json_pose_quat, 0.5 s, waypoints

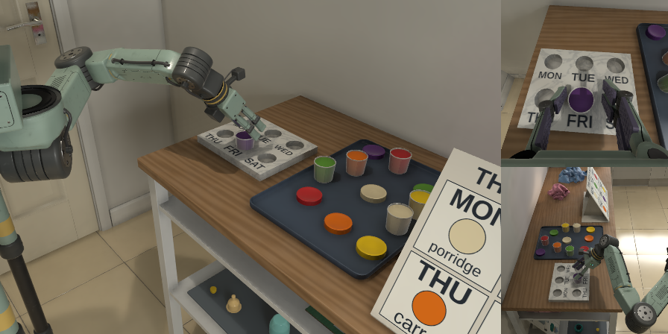R 700 110 83, 60 23 -77, 37 -93 1, 60. Base. Camera 293 -853 629, 33 77 -54, 92 -40 0
{"arm": {"position": [0.700, 0.110, 0.083], "rotation": [0.062, -0.923, -0.177, -0.336], "gripper": 0.060}, "base": [0.000, 0.000, 0.000]}

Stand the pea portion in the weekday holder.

{"arm": {"position": [0.761, 0.017, 0.116], "rotation": [0.029, -0.927, -0.091, -0.362]}}
